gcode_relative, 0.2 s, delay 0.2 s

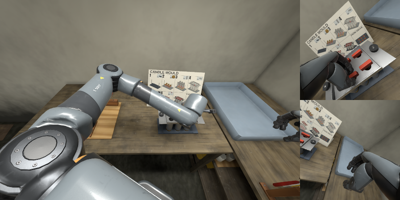R 511 -325 295, -1 -1 -100, 99 13 -1, 34, tips 17 22 123, 26 72 125, 6 72 124, -13 40 66. L 525 28 150, -9 -2 -100, -89 -45 9, 18, tips 16 -29 123, 25 -64 124, 6 -64 124, -13 -40 66. Base. Head 27 45. Camera 123 37 641, 63 32 -70, 46 -89 0

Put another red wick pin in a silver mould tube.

T1 G91 G1 X0.0 Y0.0 Z0.0 A0.0 B0.0 C0.0 S34.2
T2 G91 G1 X-2.5 Y24.1 Z19.8 A0.1 B-2.6 C0.0 S18.6
